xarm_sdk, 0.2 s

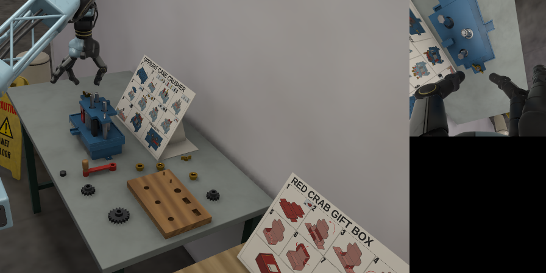R 607 647 237, 1 1 -100, -90 44 -1, 53, tips 0 -41 175, 30 118 163, 0 36 178, -30 120 161. Base. Camera 86 -879 973, 51 69 -52, 83 -54 10
arm.set_servo_cartesian([607.0, 646.9, 236.7, -179.7, 0.5, -116.0])
arm.set_gripper_position(298)
arm.move_thumb(0.0, -40.7, 175.3)
arm.move_index(30.3, 117.7, 162.6)
arm.move_middle(0.0, 36.0, 177.9)
arm.move_ring(-30.3, 119.9, 160.9)
base.move(0.0, 0.0, 0.0)

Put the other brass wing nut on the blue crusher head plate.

arm.set_servo_cartesian([624.4, 619.1, 270.3, -179.7, 0.5, -127.5])
arm.set_gripper_position(324)
arm.move_thumb(0.0, -42.0, 176.2)
arm.move_index(30.3, 123.7, 158.3)
arm.move_middle(0.0, 39.1, 178.3)
arm.move_ring(-30.3, 123.9, 157.1)
base.move(0.1, 0.0, 0.0)
